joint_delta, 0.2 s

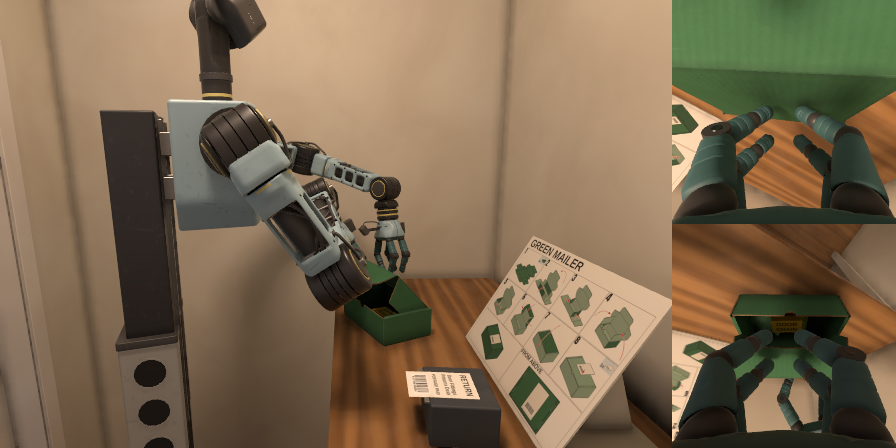R joints 32 10 -71 119 10 -108 -22, 360 36 953, 44 5 -90, -13 99 -1, 22, tips 19 -19 131, 19 19 131, -19 19 131, -19 -19 131. L joints 81 33 -100 90 86 -66 -25, 495 86 930, 3 -17 -98, -13 98 -18, 22, tips 18 19 131, 19 -19 131, -19 -19 131, -19 19 131. Torso joints 781. Base. Camera 19 -887 1260, 30 94 -19, 95 -31 -1

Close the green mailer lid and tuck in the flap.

R480519468464454568523501t500500500i500500500m500500500r500500500 L496504497514493504505501t500500500i500500500m500499500r500501500 B500500500
